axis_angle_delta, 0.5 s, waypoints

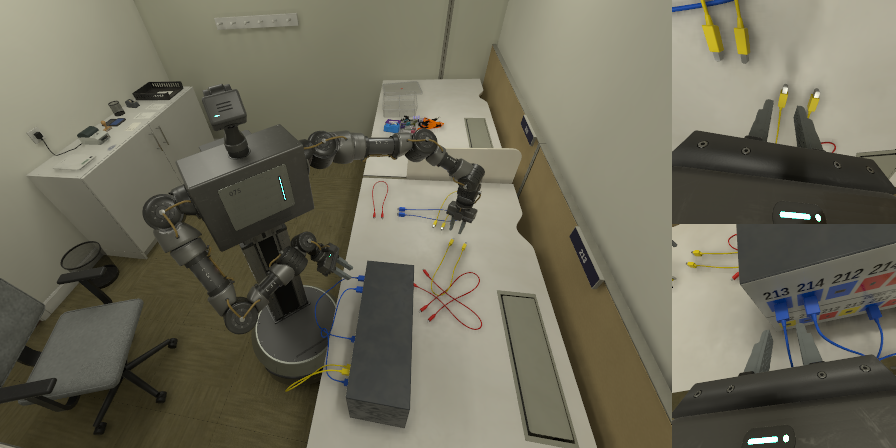R 309 192 167, 49 53 -69, 74 -67 0, 34. L 331 741 77, 4 -15 -99, 94 35 -1, 30. Base. Camera 924 -139 1127, -63 31 -71, 52 85 -9

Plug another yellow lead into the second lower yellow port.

right position: 0.0 0.0 0.0; rotation: -0.80 -0.41 0.43 0.1
left position: 0.4 -0.8 -5.5; rotation: 0.92 0.34 0.17 14.0
base: 0.0 0.0 0.0
